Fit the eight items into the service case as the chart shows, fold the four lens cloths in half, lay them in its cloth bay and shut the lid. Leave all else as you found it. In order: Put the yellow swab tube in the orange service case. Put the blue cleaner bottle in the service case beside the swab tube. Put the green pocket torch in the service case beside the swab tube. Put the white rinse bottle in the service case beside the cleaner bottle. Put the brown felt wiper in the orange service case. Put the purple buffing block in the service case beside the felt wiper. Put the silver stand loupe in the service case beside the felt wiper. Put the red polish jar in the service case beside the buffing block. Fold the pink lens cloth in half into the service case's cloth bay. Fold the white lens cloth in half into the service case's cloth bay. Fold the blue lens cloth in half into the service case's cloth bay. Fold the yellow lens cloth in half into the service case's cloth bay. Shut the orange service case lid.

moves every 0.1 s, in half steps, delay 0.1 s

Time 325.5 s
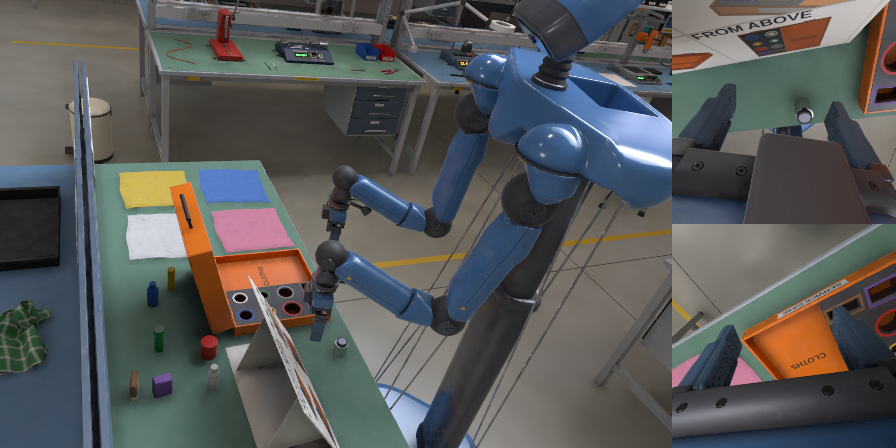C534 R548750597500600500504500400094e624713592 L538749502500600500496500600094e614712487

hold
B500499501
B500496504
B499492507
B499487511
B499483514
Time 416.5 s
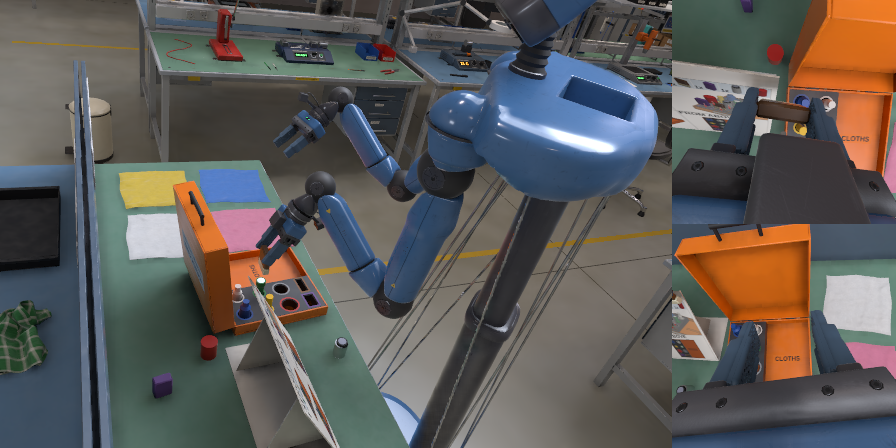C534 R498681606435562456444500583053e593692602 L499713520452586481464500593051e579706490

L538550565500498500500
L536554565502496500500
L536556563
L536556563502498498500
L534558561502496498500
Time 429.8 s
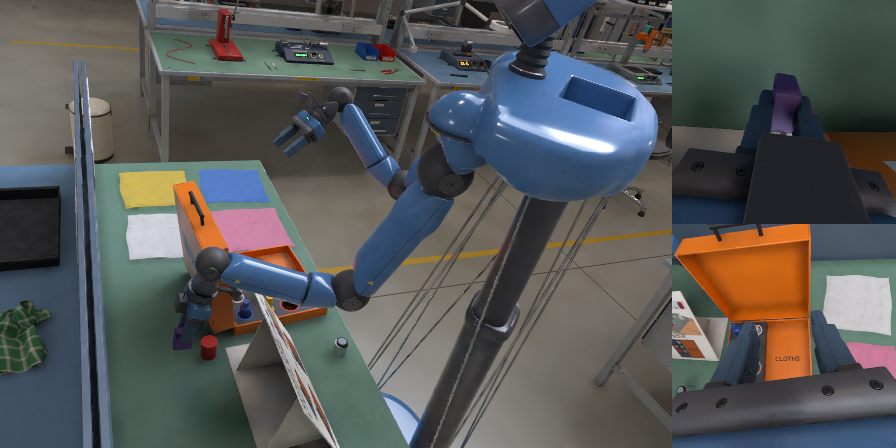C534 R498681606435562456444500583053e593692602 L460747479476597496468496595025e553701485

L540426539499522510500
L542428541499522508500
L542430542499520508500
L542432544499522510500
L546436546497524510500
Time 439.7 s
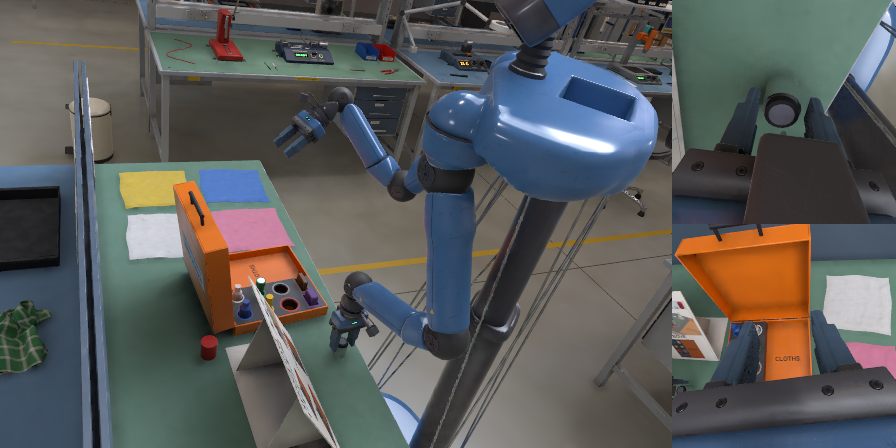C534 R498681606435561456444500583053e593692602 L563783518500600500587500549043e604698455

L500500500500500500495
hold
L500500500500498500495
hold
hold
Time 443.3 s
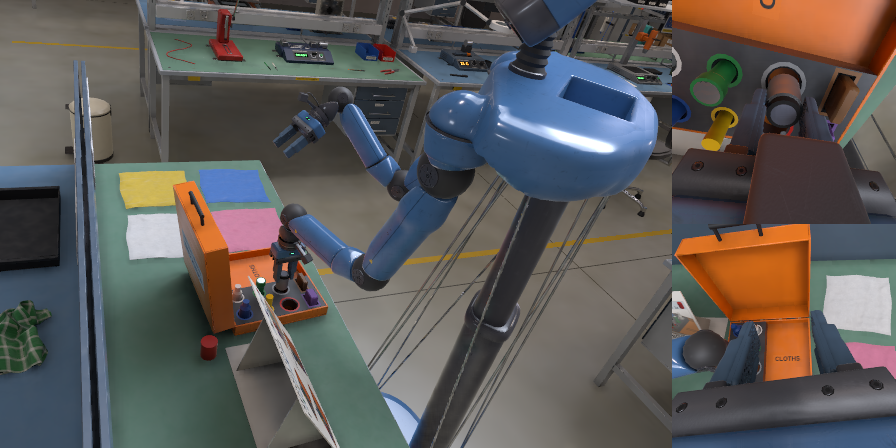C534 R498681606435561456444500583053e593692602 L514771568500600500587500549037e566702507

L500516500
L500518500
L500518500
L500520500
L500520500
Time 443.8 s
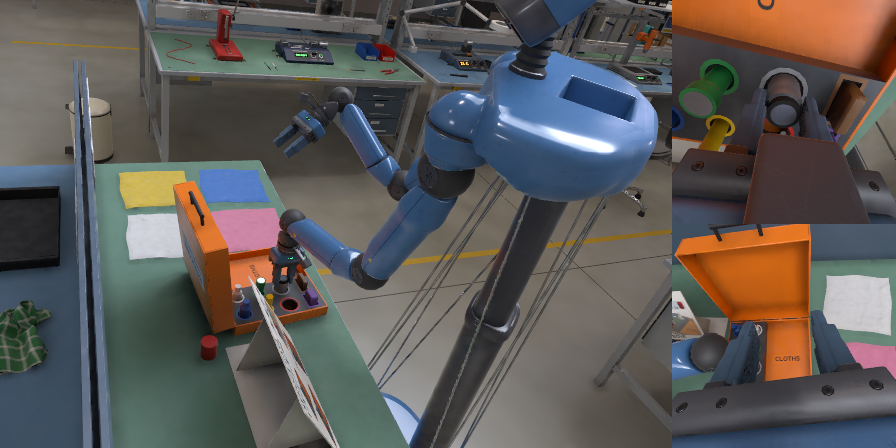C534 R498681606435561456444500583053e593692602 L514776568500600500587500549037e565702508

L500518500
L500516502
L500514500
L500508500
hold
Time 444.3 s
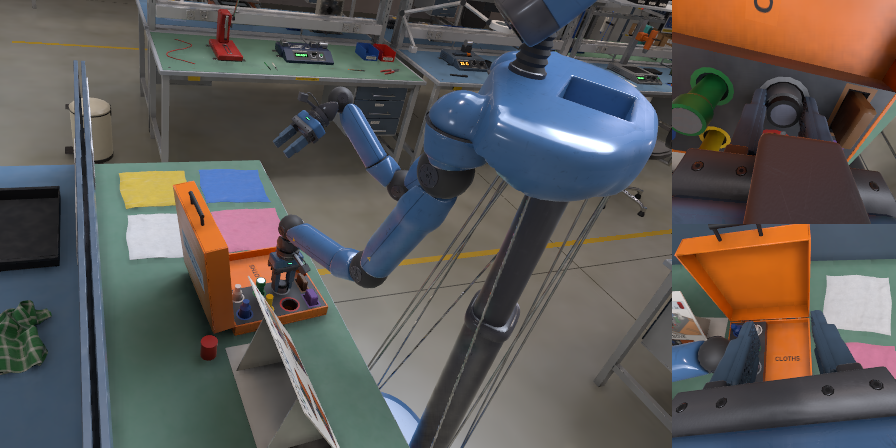C534 R498681606435561456444500583053e593692602 L514780568500600500587500549037e564702509

hold
L502500500
L502498500500500500515
hold
L500498500
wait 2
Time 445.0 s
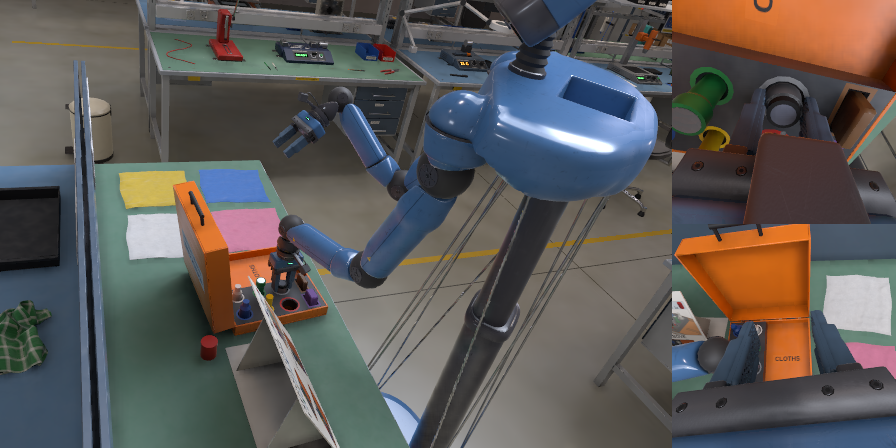C534 R498681606435562456444500583053e593692602 L514780568500600500587500549045e564702509

hold
hold
hold
L500490500
L500478498
L500462496
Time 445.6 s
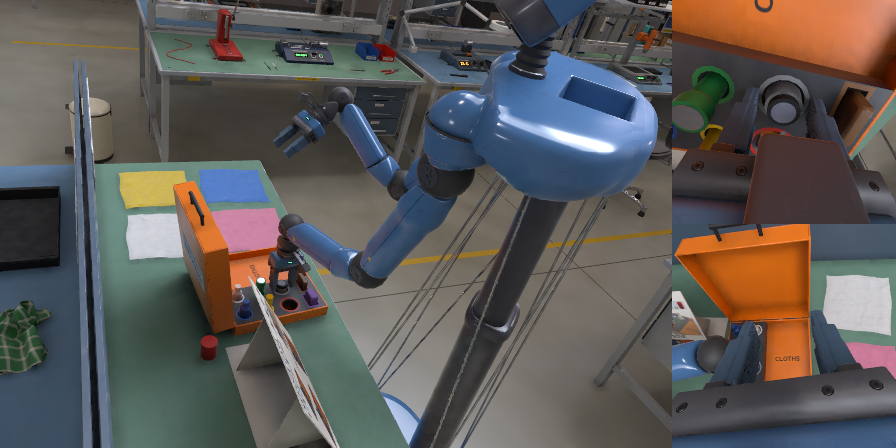C534 R498681606435561456444500583053e593692602 L514779568500600500587500549052e565702508

L501446494
L501434484502502504500
L498430472503506508500
L497430462505508510500
L494432458505508510503
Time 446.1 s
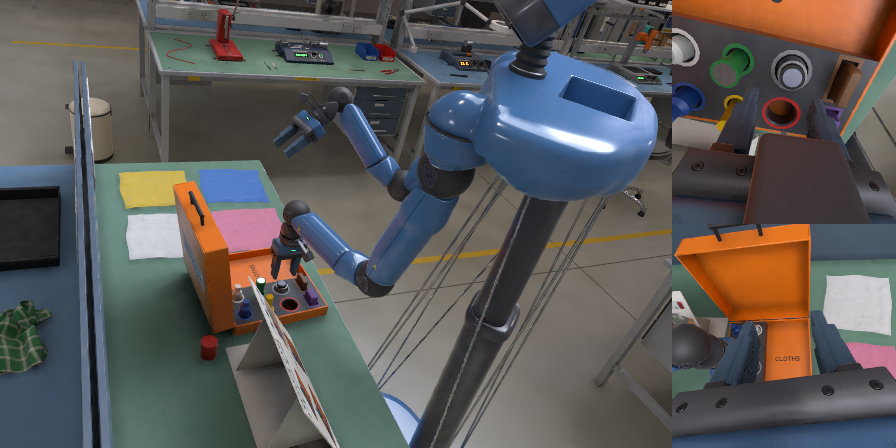C534 R498681606435561456444500583053e593692602 L514762564496600503589502546052e569704503

L492436455505508510500
L490438451505510510500
L485440449505510510500
L483442449505510510500
L483444447505510510500
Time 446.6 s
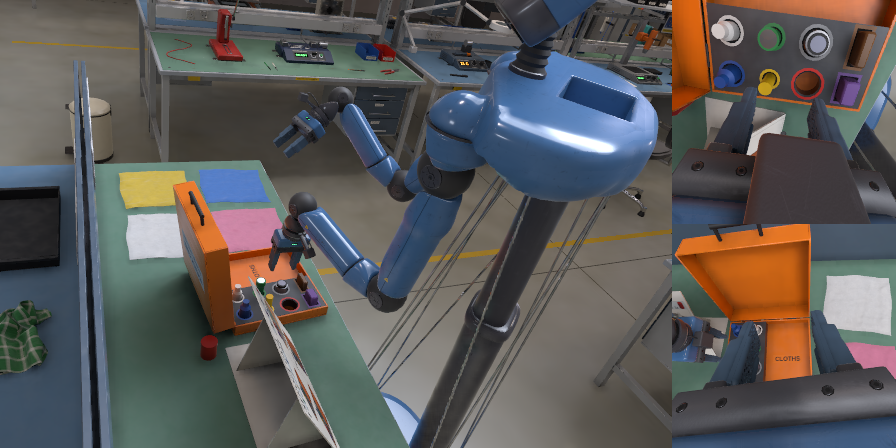C534 R498681606435561456444500583053e593692602 L511745551487599509592508539055e576706494

L481446443505510510500
L479448444505510512500
L479448444505510512503
L477452442507510509500
L473454440507510509500
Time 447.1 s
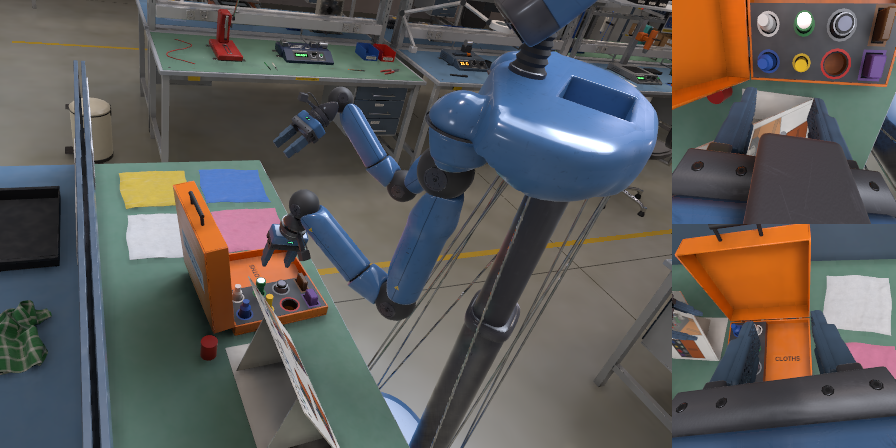C534 R498681606435561456444500583053e593692602 L505730535479596517594516530055e580706488

L471456440505510510500
L469458441505510510500
L467462441507512509500
L463466441507514509500
L457472442505514508500
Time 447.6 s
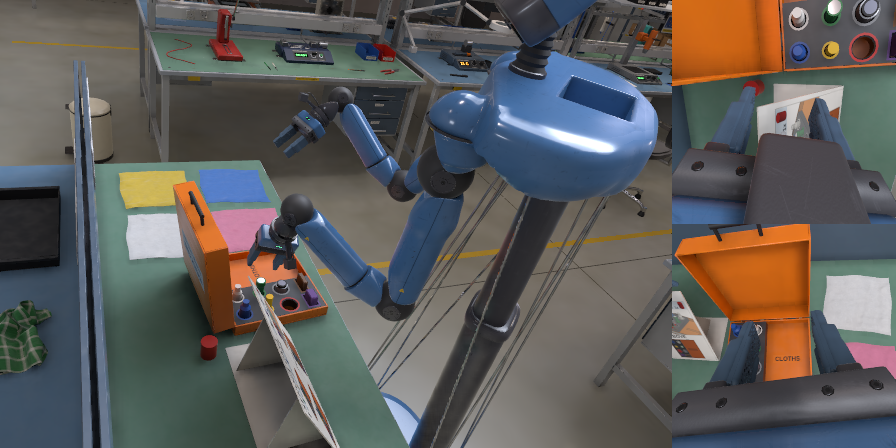C534 R498681606435561456444500583053e593692602 L497719518473593526595522521058e580706488

L453482442505516506503
L447496446506520503500
L442508453506522501500
L444526461506524499500
L449542470504526496500
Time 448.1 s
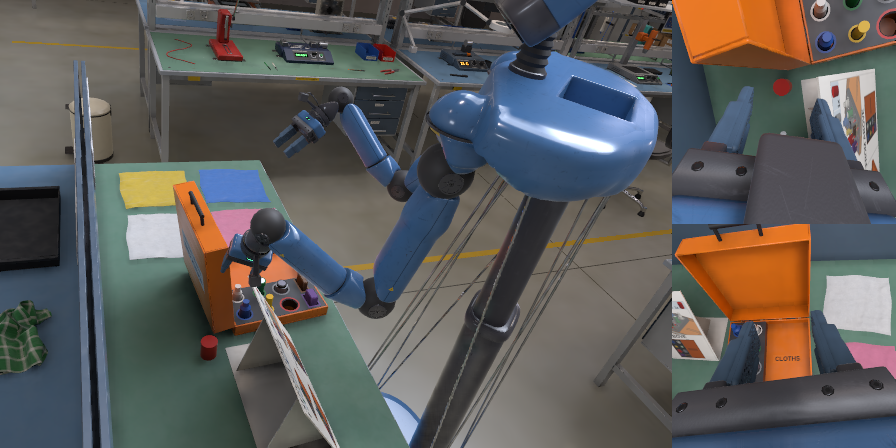C534 R498681606435561456444500583053e593692602 L483717504475590536597525504061e568705486

L460556479503526492500
L469566485501524492500
L477572490501524492500
L484574495499524490500
L488576497499524490500
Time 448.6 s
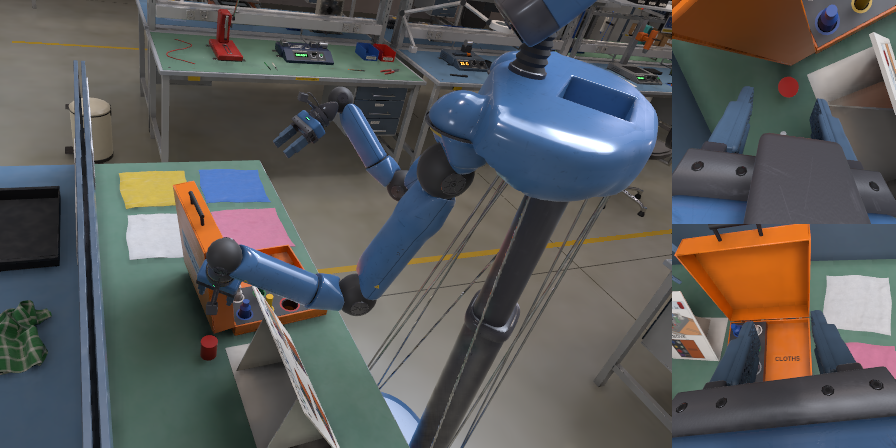C534 R498681606435561456444500583053e593692602 L473735499493590543597517481061e555702483

L490576499499522490500
L492578501499522490500
L494578505499522488500
L497578508499522488500
L499576508499522490500
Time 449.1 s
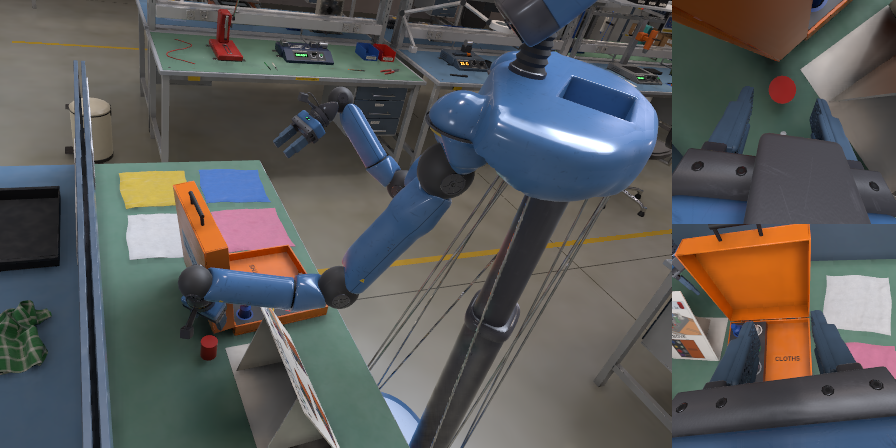C534 R498681606435562456444500583053e593692602 L471756500512590542591507460061e544698483

L503568508499520492500
L503558510499518492500
L503542508499512494500
L502524504500508498500
L502510500
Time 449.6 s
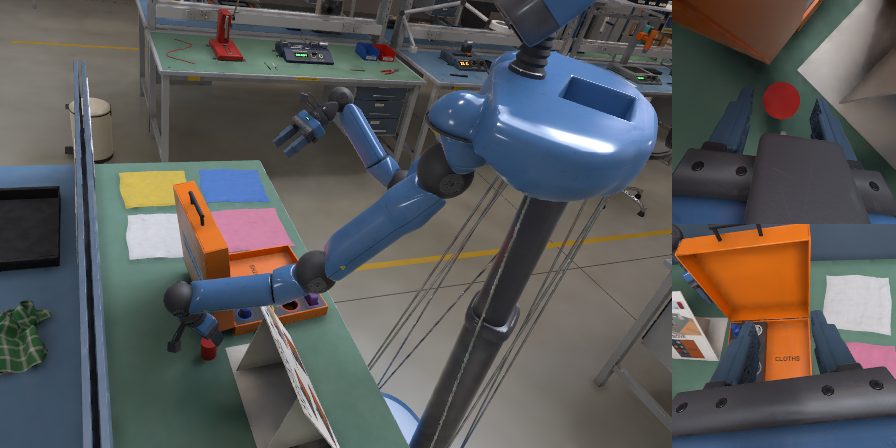C534 R497681606435562456444500583053e593692602 L471772502526588540584500445061e530689483

L502502500500500500500
hold
hold
L500502500
L500506500
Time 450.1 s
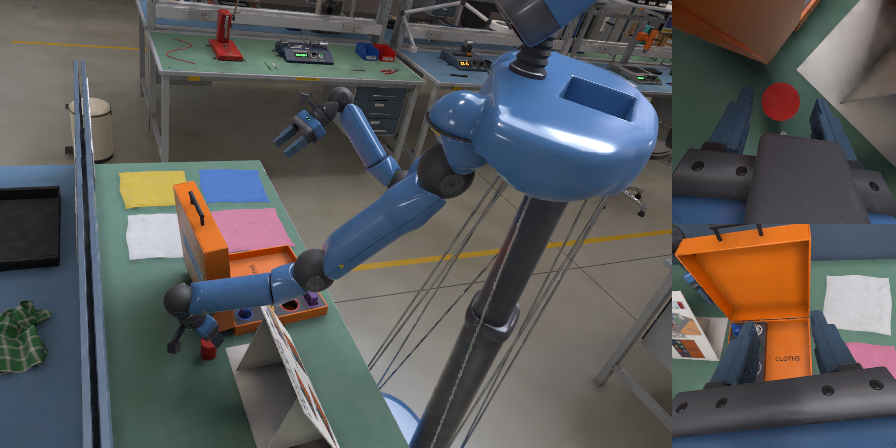C534 R498681606435561456444500583053e593692602 L471773502526588539583500445061e529688483

L500512502498500500500
L502518502496500502500
L502522502496500502500
L504524502496500502500
L500522502
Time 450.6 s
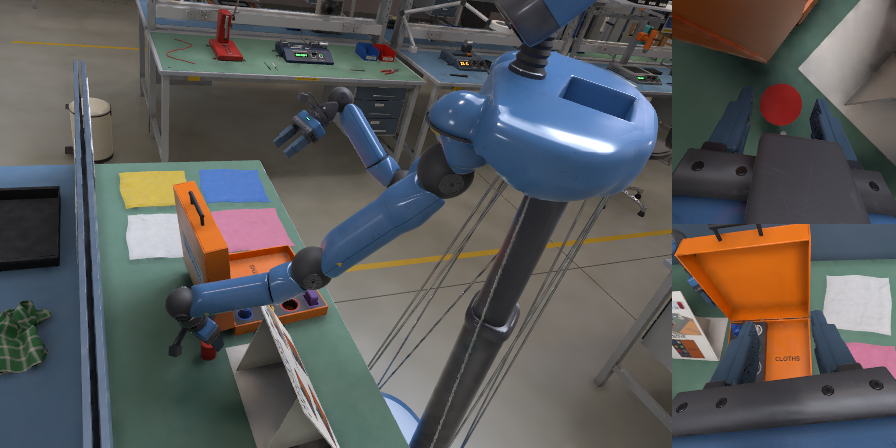C534 R498681606435561456444500583053e593692602 L471778503525589537583500445061e527687484

L502520502496500502500
L500512502
L500508502
hold
L500500500
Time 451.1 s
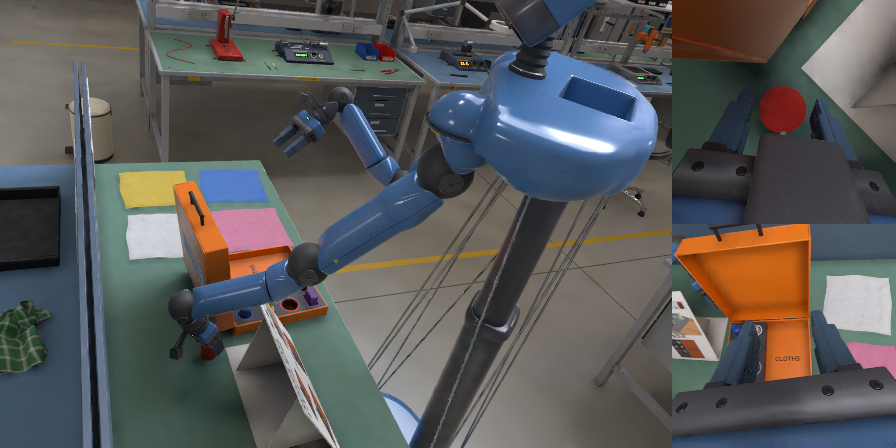C534 R498681606435561456444500583053e593692602 L471782503524590535583500445061e525686485

hold
L502500500500500500494
hold
hold
hold
L500498498500500500494
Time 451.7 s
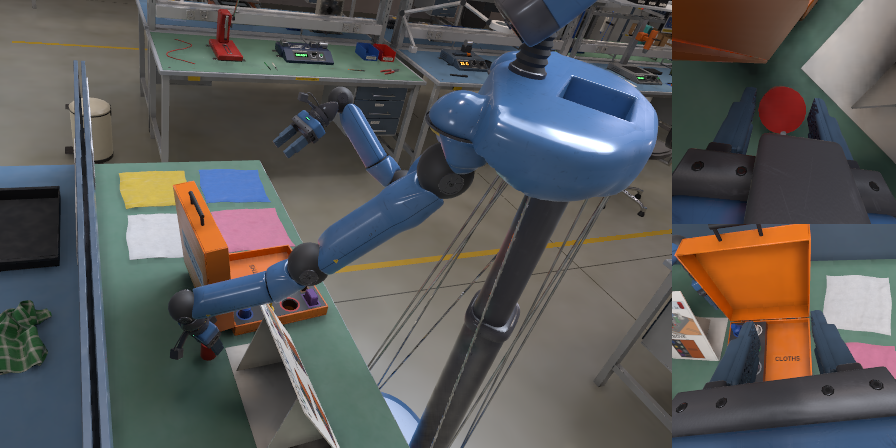C534 R498681606435561456444500583053e593692602 L472782503524590535583500445055e525686485

hold
L500500500500500500494
hold
L500500500500500500494
hold
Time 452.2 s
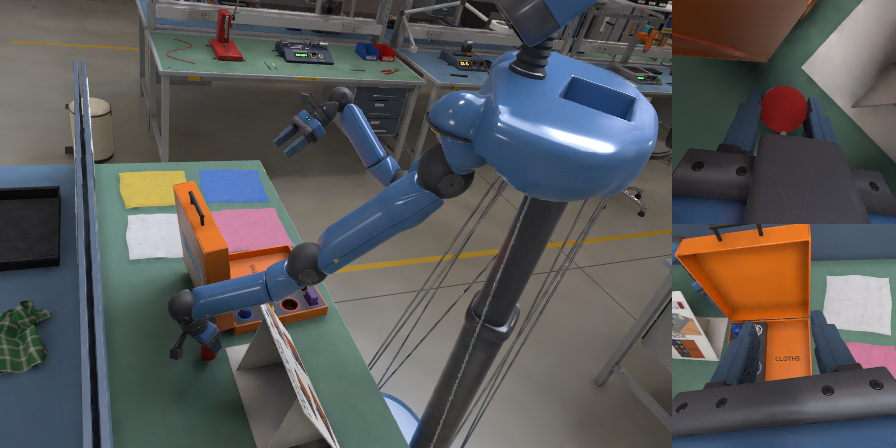C534 R498681606435561456444500583053e593692602 L471782503524590535583500445044e525685485

L500500500500500500494
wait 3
L500492500
L500480498
L495462494500494502500
L493446491502490502500
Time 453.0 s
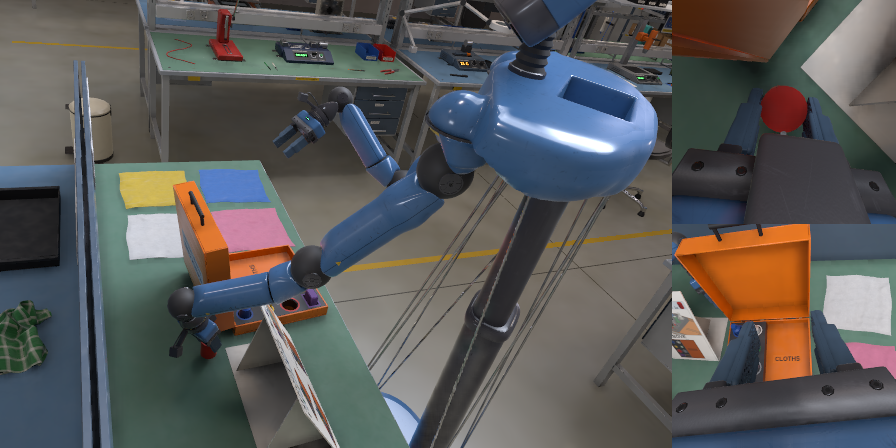C534 R497681606435562456444500583053e593692602 L471779503523591535584500445044e527687485

L491432491504486502500
L489422489504482504500
L493420491503480506500
L499420494505478506500
L506420497505476506500
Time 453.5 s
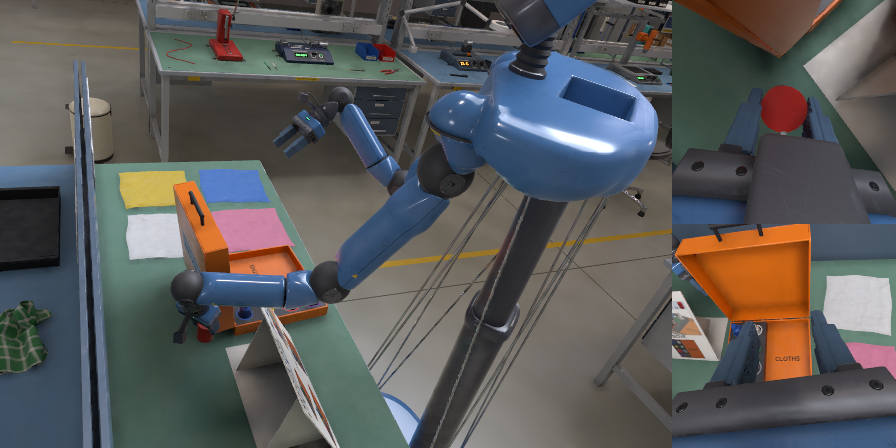C534 R498681606435561456444500583053e593692602 L469759500513591540591505460044e539695483

L510420499505476508500
L514420501505478508500
L516420503505476508500
L519422506507476509500
L523424508507476509500
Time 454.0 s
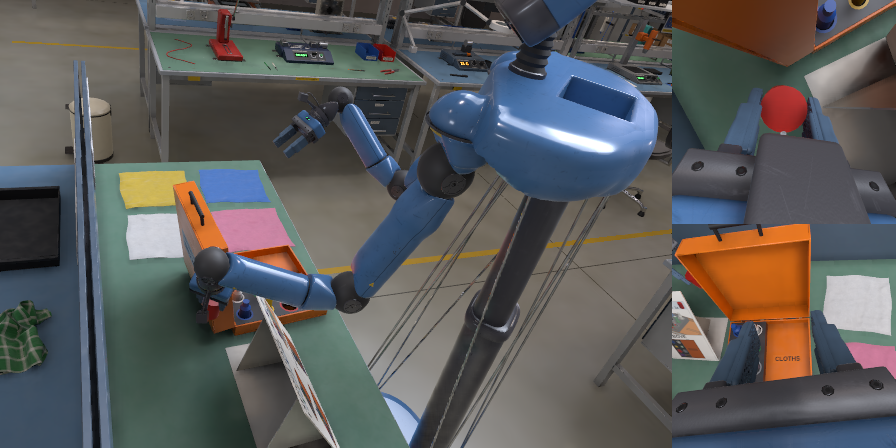C534 R498681606435561456444500583053e593692602 L472737500496589545597514482044e551700483

L527426510505476508500
L529428513505476508500
L534430517505476508500
L538434521505476508500
L544440526507478505500
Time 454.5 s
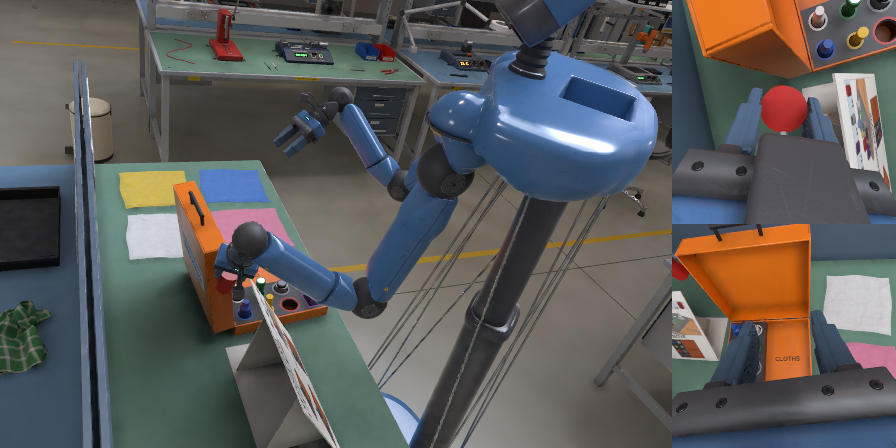C534 R498681606435562456444500583053e593692602 L480717503478586546597522506044e562704484

L549450534506478503500
L552466542504478502500
L554484547502480498500
L555504551501482494500
L551522554503484492500
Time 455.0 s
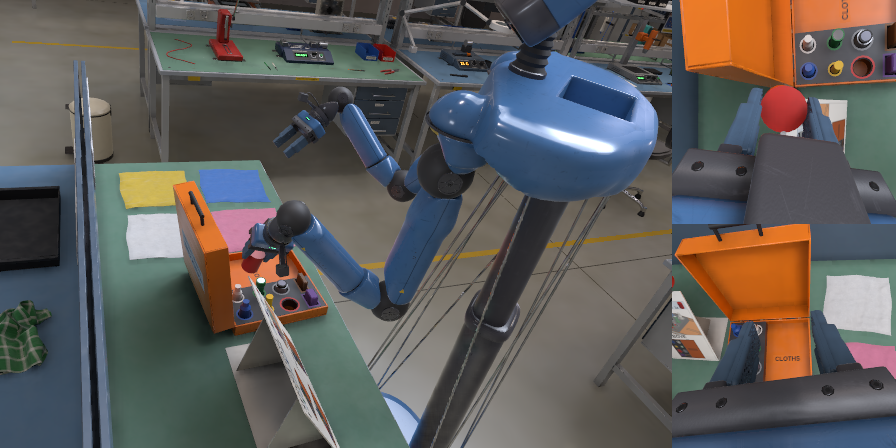C534 R498681606435562456444500583053e593692602 L494708514467584542594523527044e576706487

L547536552503486492500
L543546550501488490500
L538552547501490490500
L536556543501492492500
L534560541501492492500
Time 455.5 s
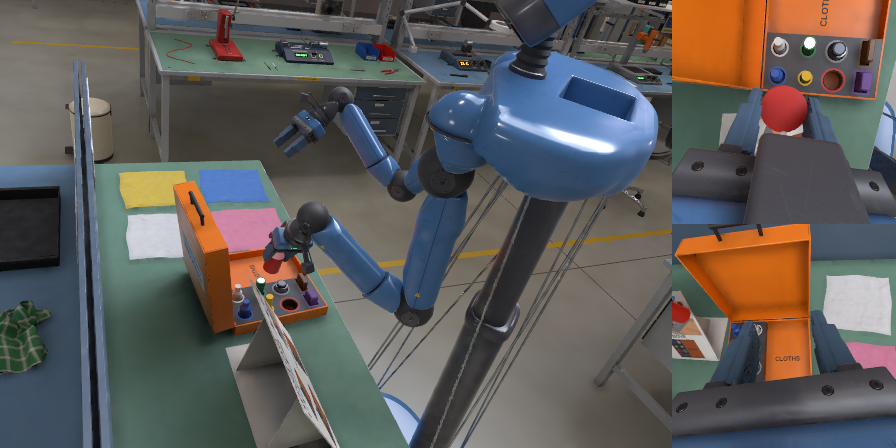C534 R498681606435562456444500583053e593692602 L506720528470587540591514538044e591706485

L532562541501492492500
L530564540501494492500
L527566536501494494500
L525566536501494494500
L525566536499494492500
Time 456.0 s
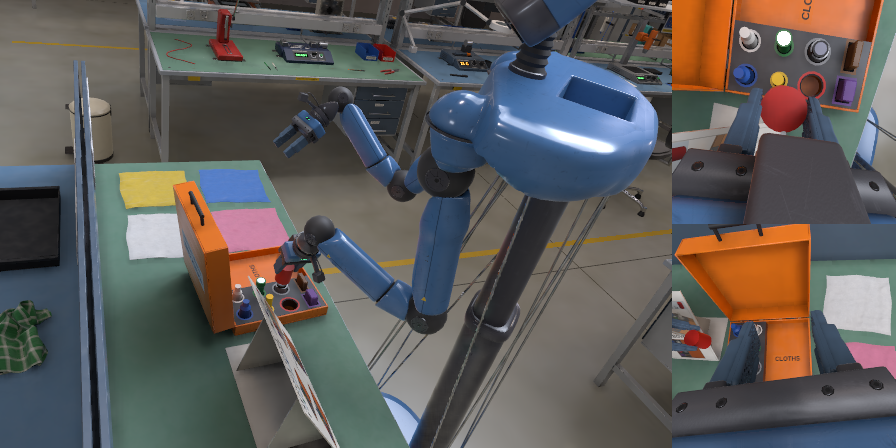C534 R498681606435562456444500583053e593692602 L514738539473588538589508545044e597705479

L523566536499494492500
L521568534501494494500
L521568532501494494500
L519568530499494494500
L514564525500494496500
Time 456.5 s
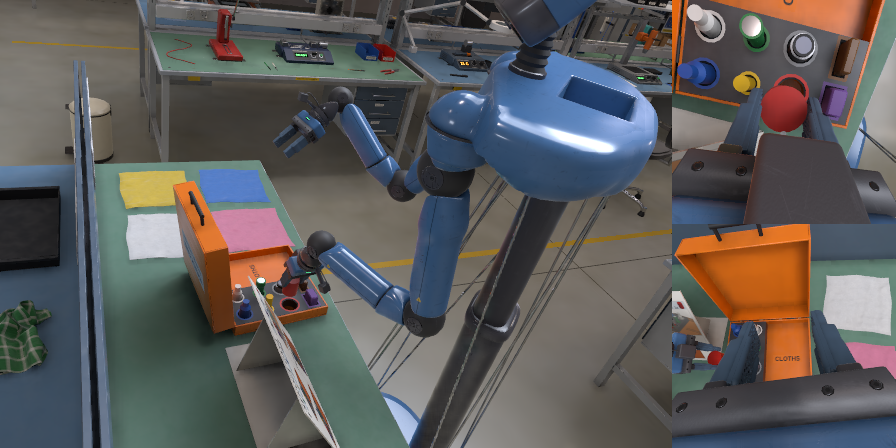C534 R498681606435562456444500583053e593692602 L520757549477590537586502550044e596705476

L510556517502496496500
L505538510
L502522504
L502510500
hold
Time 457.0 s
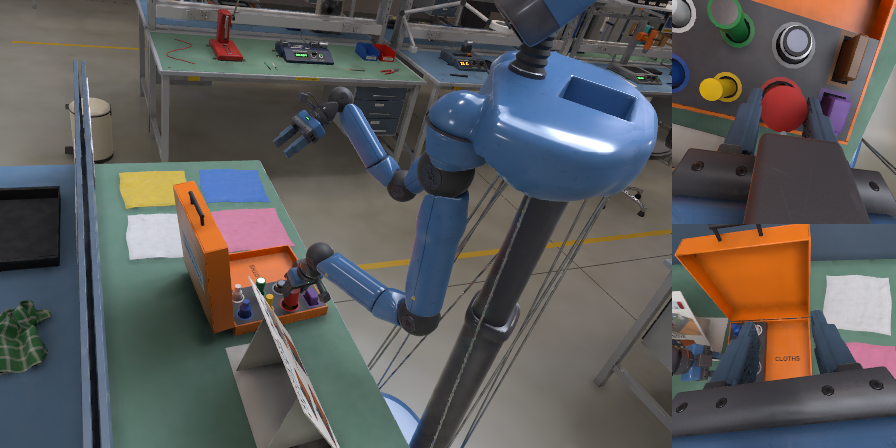C534 R498681606435562456444500583053e593692602 L522769552478591536585500552044e593705477

hold
hold
L500502500
L498506500
L498512500
L500516500
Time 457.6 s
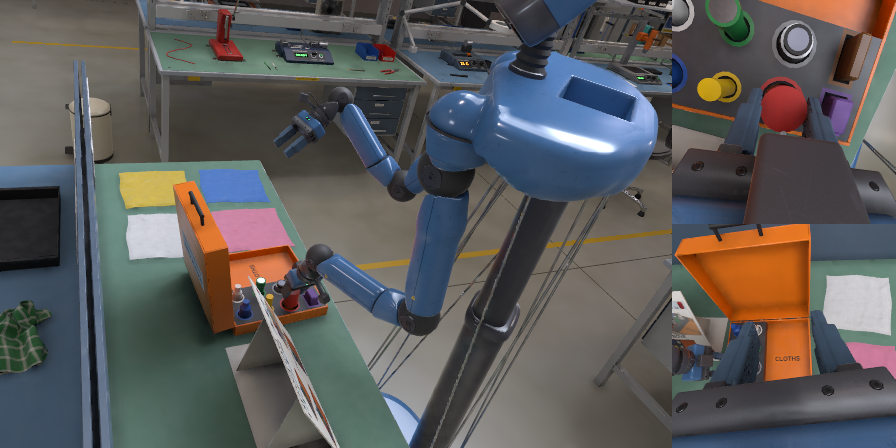C534 R498681606435561456444500583053e593692602 L522770552478591536585500552044e593705477

L500518500
L500520500
L500520500
L500520500
L500518500
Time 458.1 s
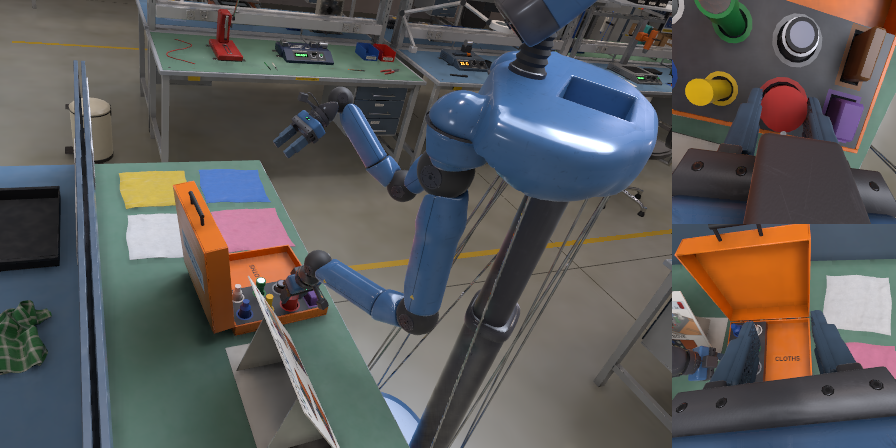C534 R498681606435561456444500583053e593692602 L522776553478590536585500552044e592705478

L500518500
L500514500
L500508500
hold
hold
hold
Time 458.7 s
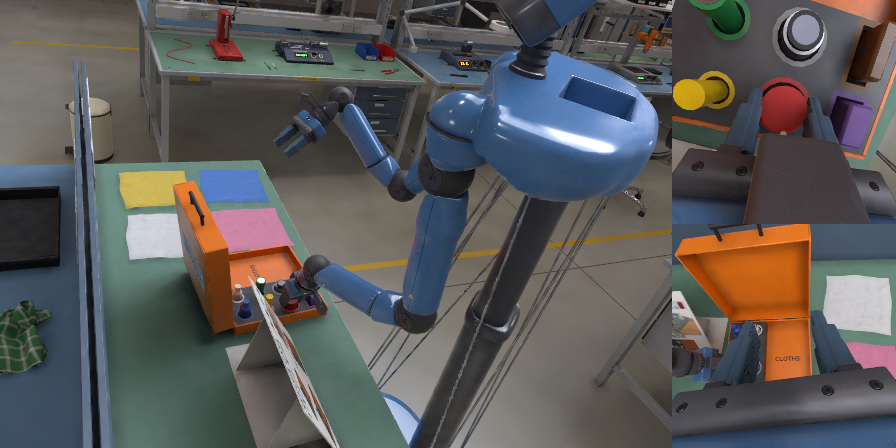C534 R498681606435561456444500583053e593692602 L522779553478590536585500552044e591705479

L502500500
L502498500500500500513
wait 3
L500498500
hold
hold
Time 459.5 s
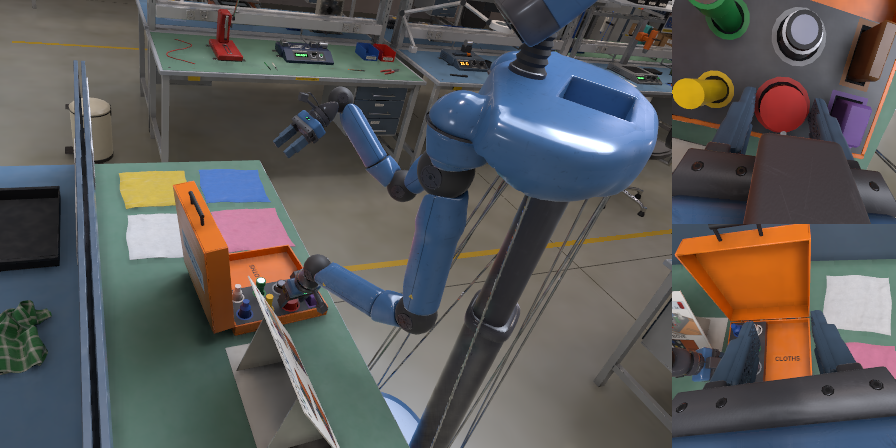C534 R498681606435561456444500583053e593692602 L522779553478590536585500552057e592705479

hold
R502506498502498500500 L500492498
R506516495506496499500 L502484496
R509530491514490499500 L503472494
R513540489518486498500 L507462493
R517552486522484498500 L514460497498500498500
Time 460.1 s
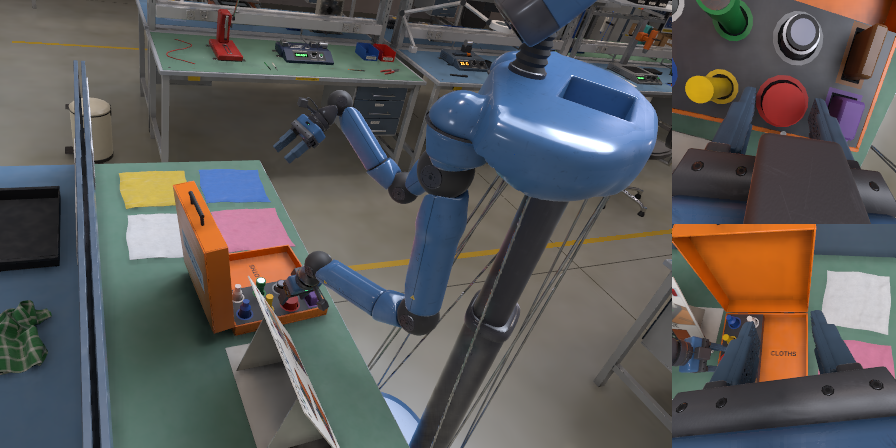C534 R499686605437565457440494579053e594693601 L522774552478590536585500552057e593705478

R521560484524482500500 L520464504498500496500
R523560484526480500500 L531474511497500492500
R523558486526478498500 L542486518497500490500
R525556486524478496500 L548492520495500488500
R525556486524478496500 L548494520495500488500
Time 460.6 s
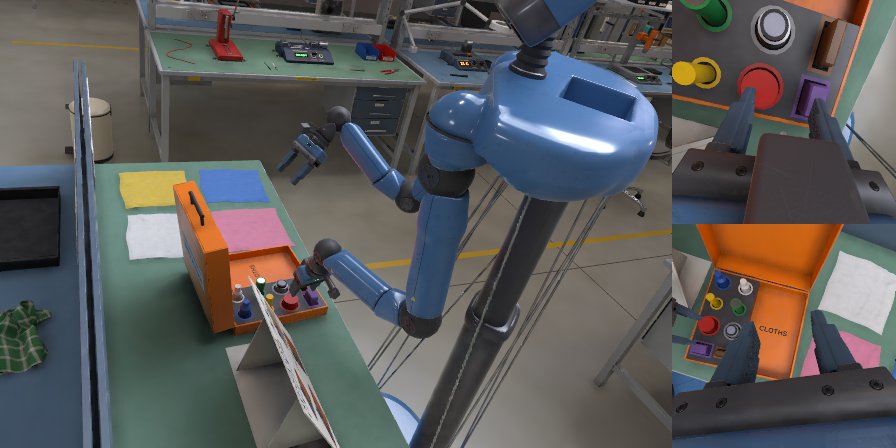C534 R505702601446575462426478563053e600697596 L531767554483593534585496553057e594705475

R527554486524476496500 L548494518495498490500
R529552487522476496500 L548494516495498490497
R531552487522476496500 L547492512493500491500
R533550489522476496500 L547490512493498491500
R533548491520476494500 L547492510493498491500
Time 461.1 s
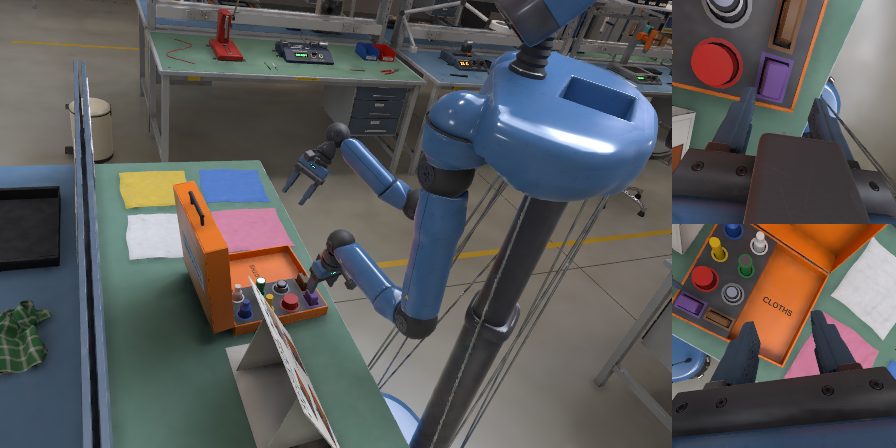C534 R513717597457584469413470539053e606700591 L544765559491596528584492554055e591705474

R535548489520474494500 L545492508493498493500
R535546489520474494500 L545492506493498493500
R535544491518474494500 L545492504493498493500
R536542493518474494500 L544492502493498495500
R538540493517474492497 L542490500492498495500
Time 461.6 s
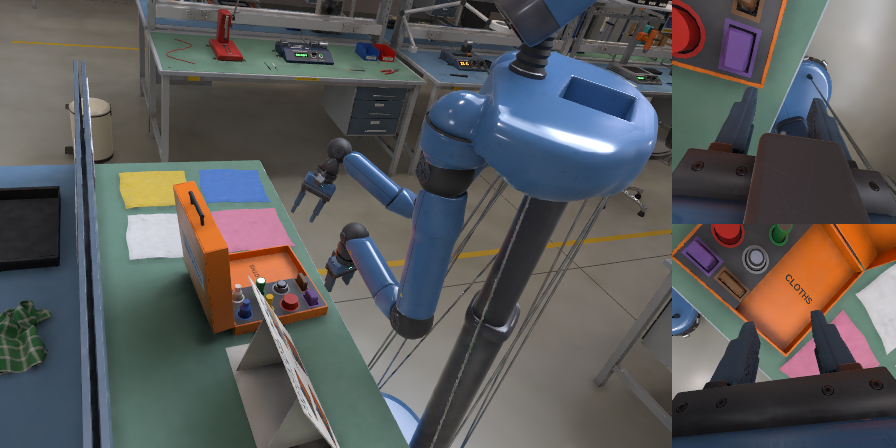C534 R522730595468592475405470511053e613703587 L556763560497598522582490557054e588705474

R538538493517472492497 L542490498492498495500
R538538495517472492497 L542490498492498495500
R540538495515472493500 L540492495492498497500
R542536494515472493500 L540492495492496497497
R542534496515472491500 L539490493492496497500
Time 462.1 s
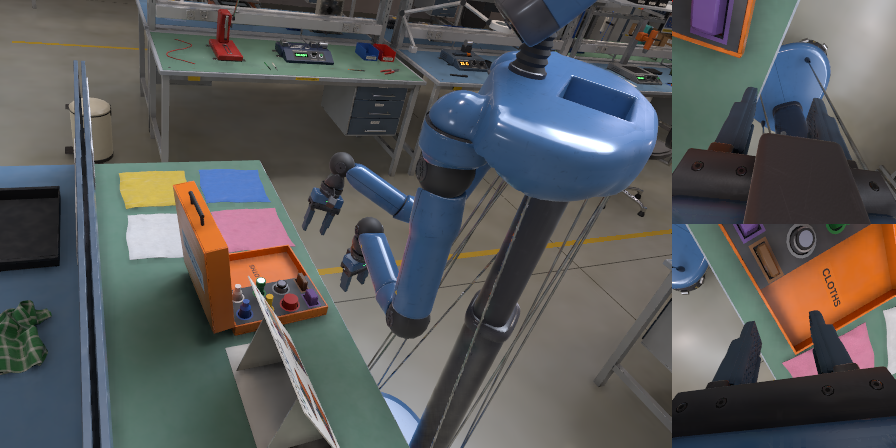C534 R533741593480597484405477481050e619704584 L568760560500599514580492559054e586705474

R540532498513472491500 L538490493492498499500
R540532498513472491500 L537490491492498499500
R542530498513472491500 L537490491492496499500
R542528498511472491500 L535488489492496501500
R542526500511472491500 L533488489492496501500
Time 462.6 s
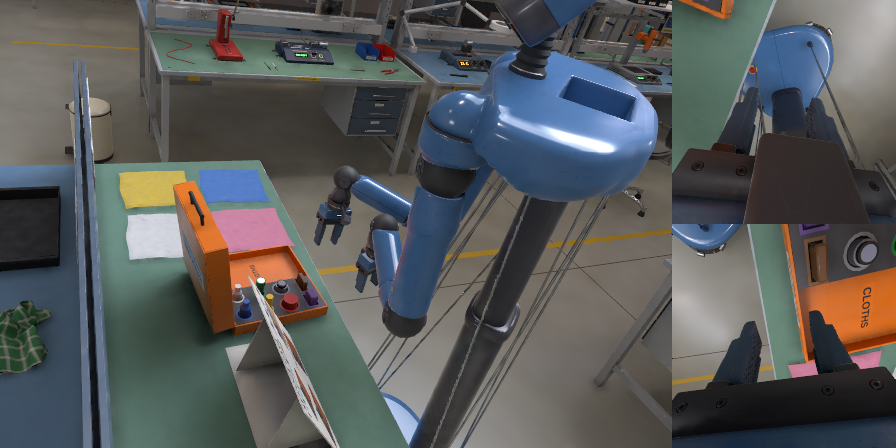C534 R544750592492599493412489453050e626706582 L578758557501600506578496563051e584705474

R538524501511474491500 L531490489492496501500
R532520501509478491500 L525492490494498501500
R522514500505484493500 L517494492496498500500
R512508501504492496500 L512496495
R506502499502496498500
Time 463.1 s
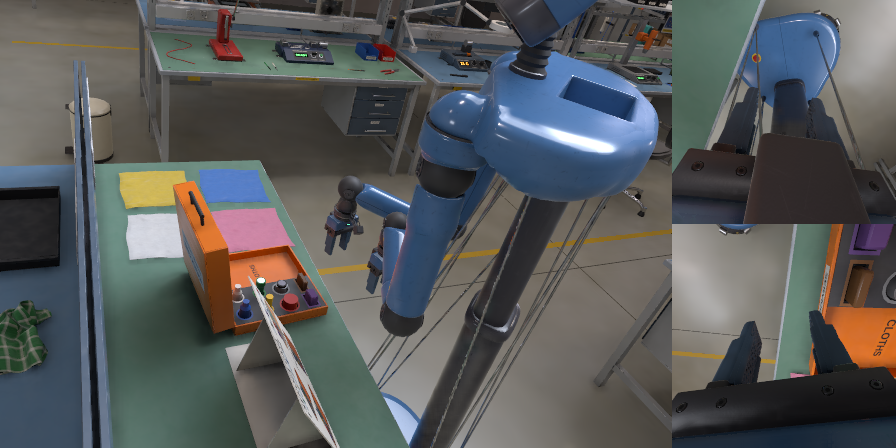C534 R553755592500600500423499436050e632706581 L585756555499600500576500565051e582706475

R502500500
hold
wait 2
B501497503
B503492507
B505486513
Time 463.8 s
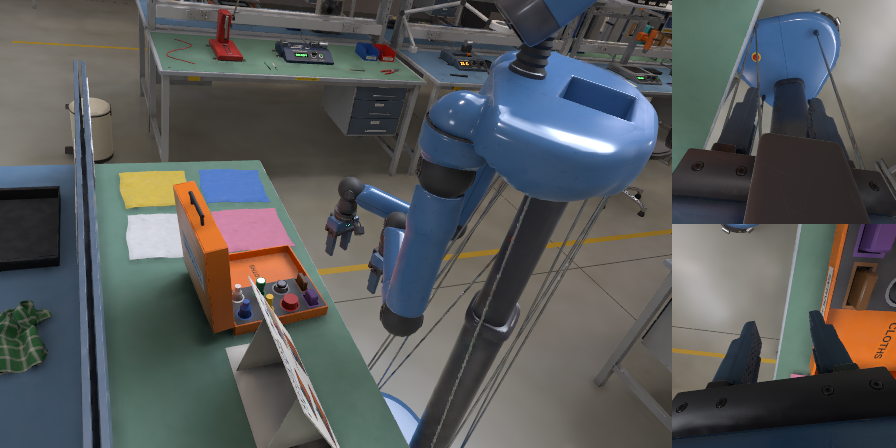C534 R553755593500600500424500435050e632706581 L585755555500600500576500565051e583706475

B507481518
B509475524
B511470528
B513466533
B515462538
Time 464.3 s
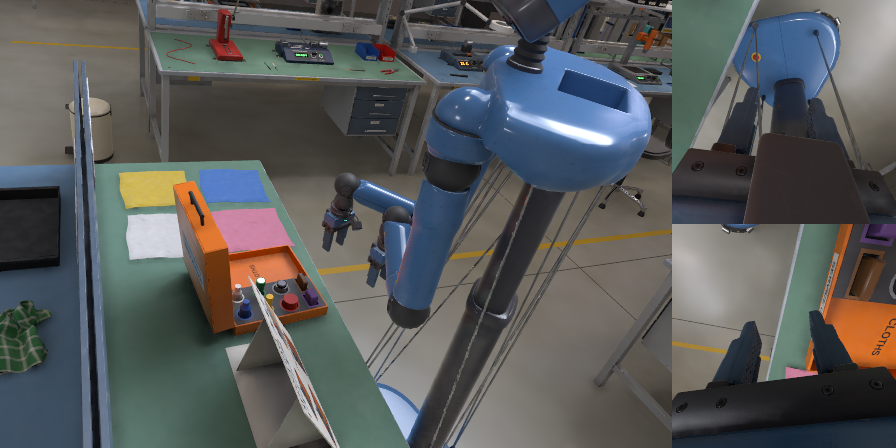C534 R550755599500600500429500429050e629706594 L585755563500600501571500571051e588706484

B517457542
B518453546
B520449550
B522446553
B523443556
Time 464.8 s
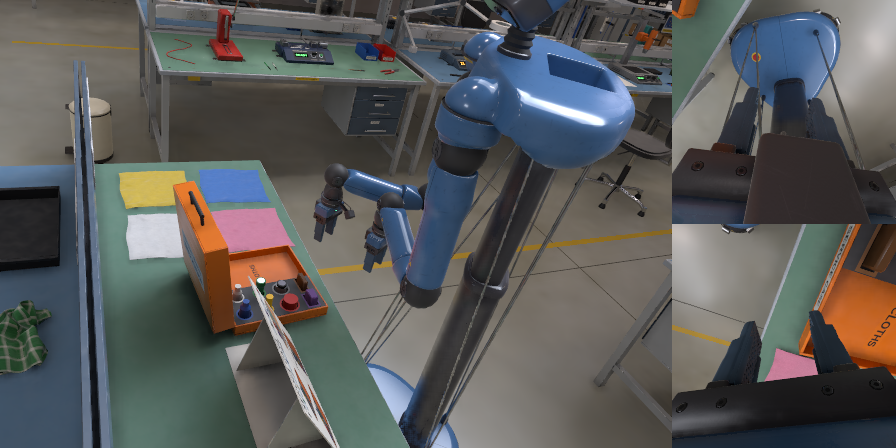C534 R541755611500600500442500418050e620706619 L582755582500600501558500581051e598706504

B524440559
B526438561
B527436563
B527435565
B527434566
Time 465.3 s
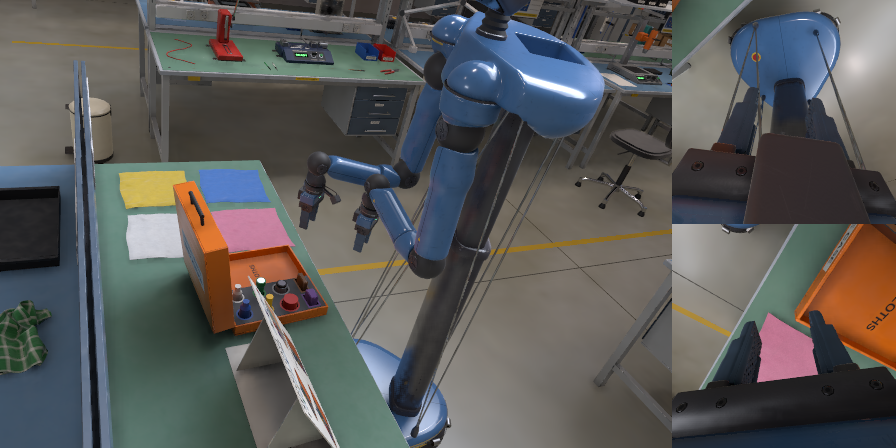C534 R527755625500600500462500407050e601706651 L573755606499600500538500593051e606706534

B528434565
B528433566
B528433566
B527434566
B527435564
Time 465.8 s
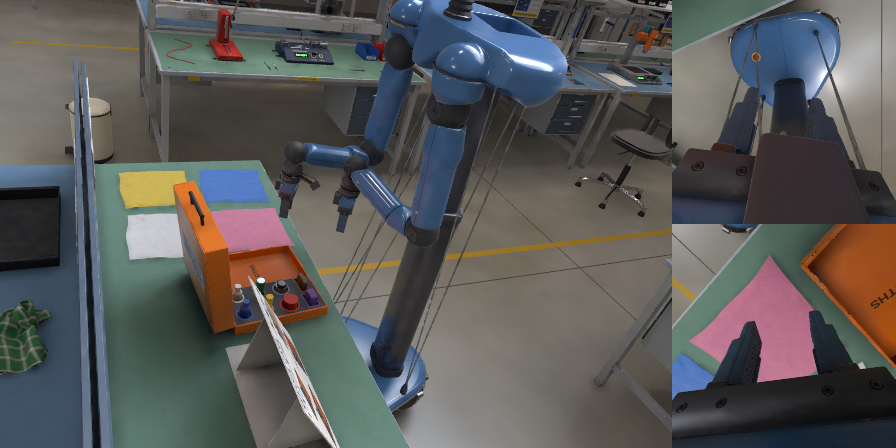C534 R507755637500600500487500401050e573706680 L556755630499600500513500599051e607706568

B526437562
B525439560
B524441558
B522444555
B521448552
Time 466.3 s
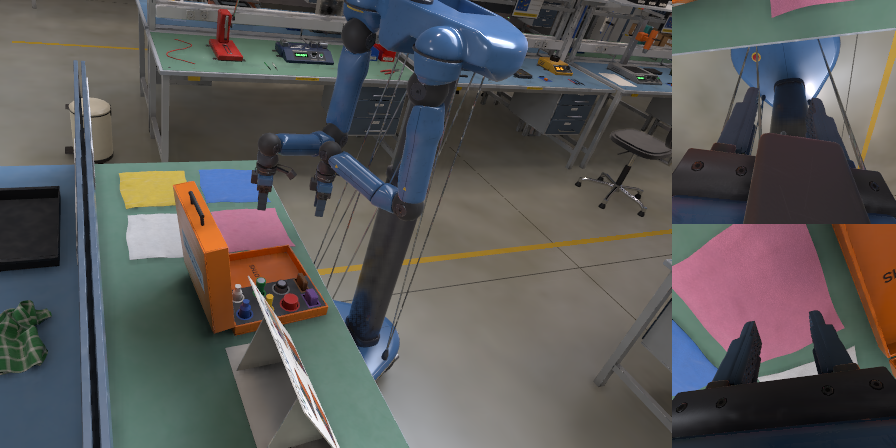C534 R486755642500600500511500401050e540706700 L535755647499600500490500599051e599706600

B519451548
B518454545
B516459541
B514463536
B512468531
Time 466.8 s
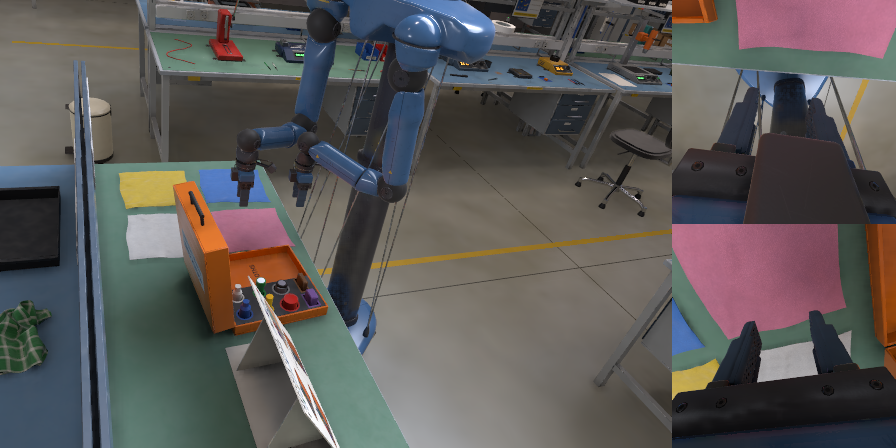C534 R469756643500600500529500404050e512706710 L517755657500600500472500596051e589706622

B510473527
B508478522
B506483516
B504488511
B502494506
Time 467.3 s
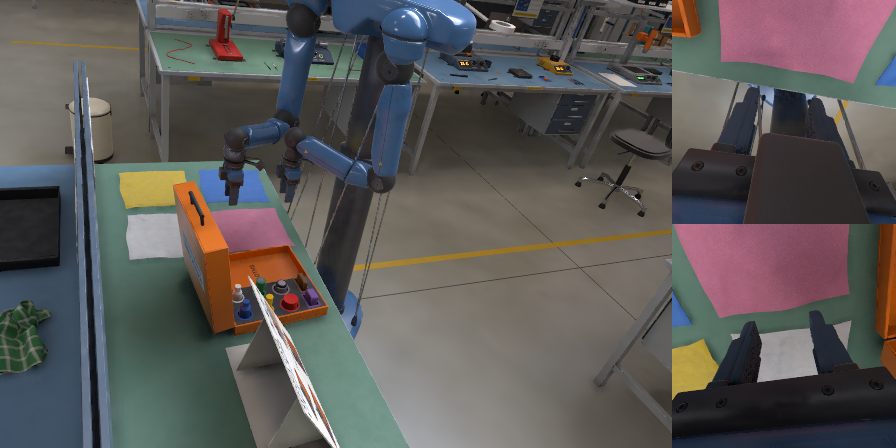C534 R461756642500600500538500407050e497706713 L507755661500600500463500593051e582706633

hold
hold
E498500
E482499
E452498
